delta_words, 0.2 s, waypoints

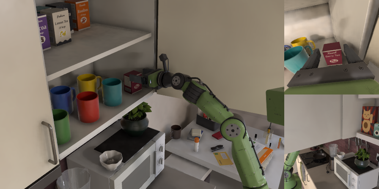R -16 513 1223, -74 14 66, 66 -1 75, 76. Camera 957, 0 44 90, 100 1 0

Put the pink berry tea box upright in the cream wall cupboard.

R right 28 up 5 near 26 tipaway 0
